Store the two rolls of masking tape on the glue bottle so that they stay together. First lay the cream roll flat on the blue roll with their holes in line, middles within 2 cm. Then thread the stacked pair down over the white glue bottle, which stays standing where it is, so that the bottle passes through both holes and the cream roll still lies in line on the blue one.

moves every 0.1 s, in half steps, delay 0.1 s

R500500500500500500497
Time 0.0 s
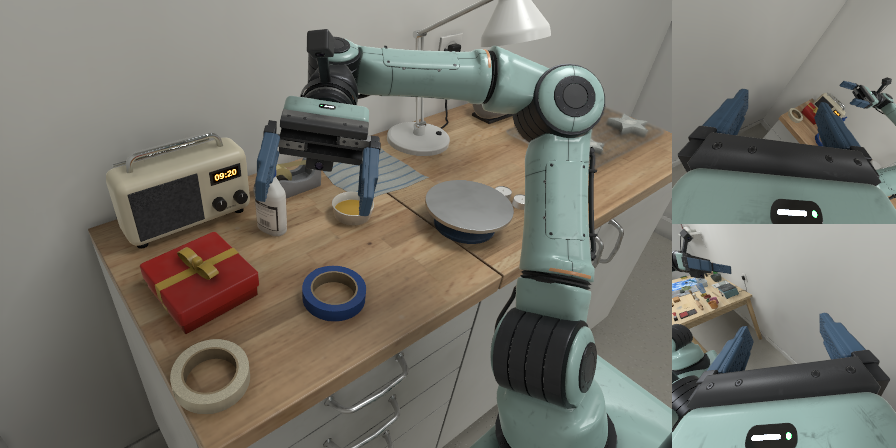C538 R497568346493520402401489505094e575566399 L545568255406514532525464590094e674571247

R494508502503504497500
R487522506508510494496
R476538509513520487500
R468552514517526483496
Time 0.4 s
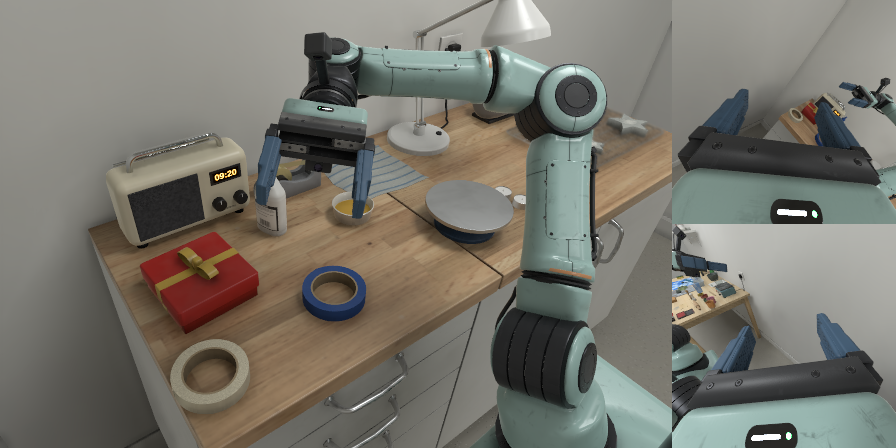C538 R495571346490522403401491508087e575565398 L545568255406514532525464590094e674571247

R463560518522530479500
R461564519523530478496
R461564519523532478500
R461564519523532481495
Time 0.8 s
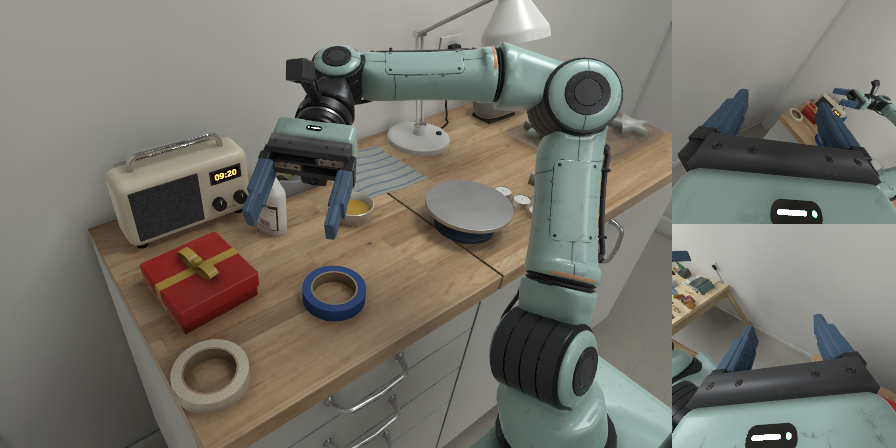C538 R489581349477536410403502525079e577561393 L545568255406514532525464590094e674571247

R461564519523532481500
R463564521525532479496
R463564521523532478500
R463562521523532478496
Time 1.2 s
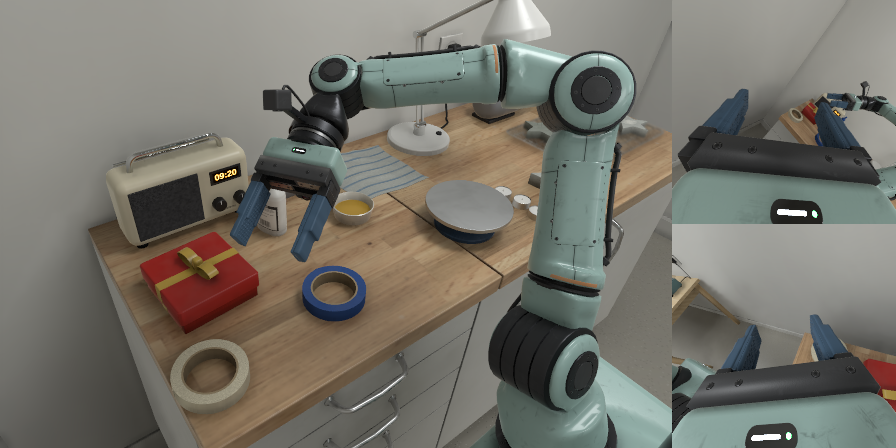C538 R482592353466552421411509544070e576557387 L545568255406514532525464590094e674571247

R464562522522532479500
R464564522522532479495
R465564524522532479500
R466562521523532478496
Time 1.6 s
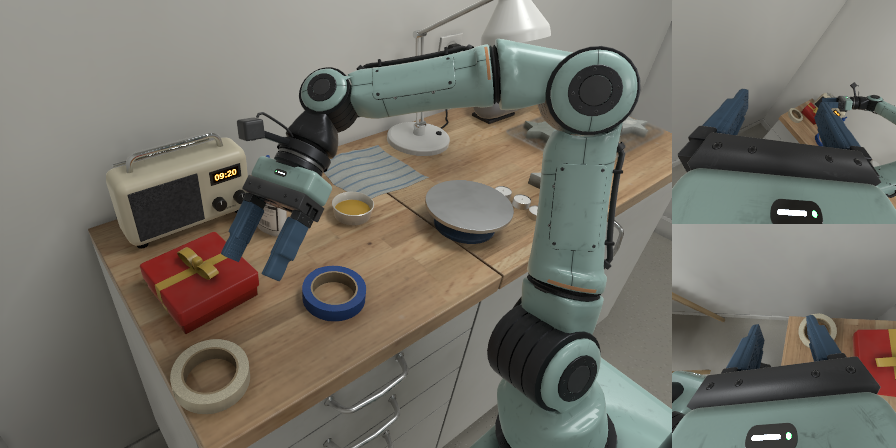C538 R476603357460566436422513562061e572553379 L545568255406514532525464590094e674571247

R467562523525532479500
R467562523525532479496
R467564523523532481500
R467564523522532479497
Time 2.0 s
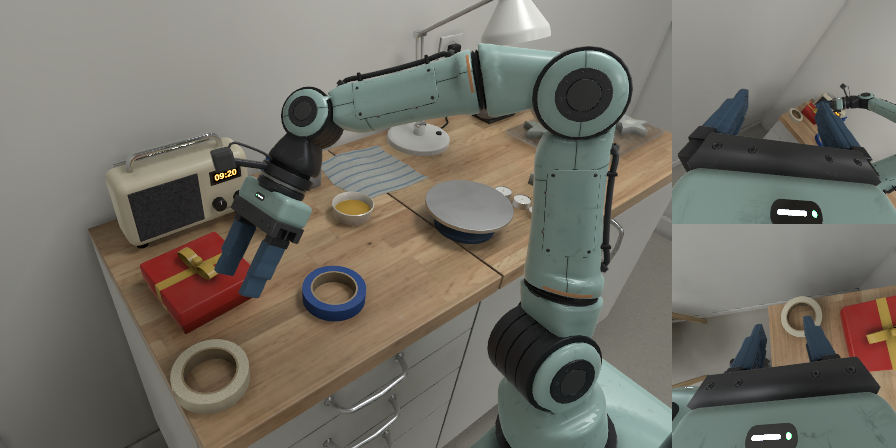C538 R470614361459579455438512577053e566550373 L545568255406514532525464590094e674571247

R468564521522532479500
R470564520523534478500
R472566516523532478500
R475570513523532481500
